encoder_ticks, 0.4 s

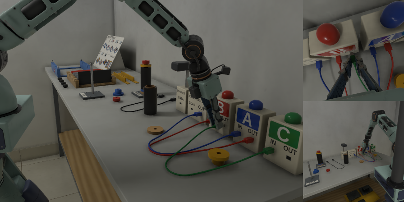R joints -8 48 -10 84 29 29 -36, 713 39 908, 39 11 -91, 27 -96 -1, 16. Torso joints 373. Base. Camera 330 -764 1244, 18 94 -29, 98 -19 0
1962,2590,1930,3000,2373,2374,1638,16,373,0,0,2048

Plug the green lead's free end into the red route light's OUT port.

1959,2603,1927,2979,2371,2382,1645,1,373,0,0,2048
